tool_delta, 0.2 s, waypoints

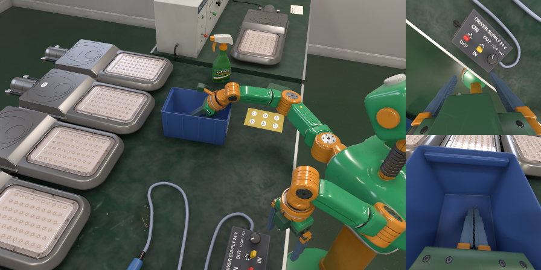R -33 847 961, -68 71 19, 26 -2 97, 1. L 216 744 400, 0 100 0, -49 0 87, 80. Camera 878, 2 70 72, 100 -3 0

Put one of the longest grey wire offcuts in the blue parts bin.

R500500501500500500511 L500500500500500500500
